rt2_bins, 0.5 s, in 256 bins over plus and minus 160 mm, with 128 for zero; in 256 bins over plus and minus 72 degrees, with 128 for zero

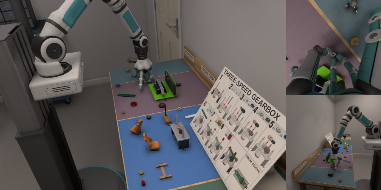R 492 260 15, 0 0 -100, 100 -9 0, 19, tips 0 -17 147, 112 -36 129, 10 14 147, -11 15 147, -113 -37 129. Base. Camera 313 -1048 709, 10 85 -52, 98 -18 -11

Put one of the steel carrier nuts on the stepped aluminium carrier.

0 128 128 128 128 128 128 255 128 132 127 128 128 128 126 125 127 130 125 127 129 128 129 128 128 128
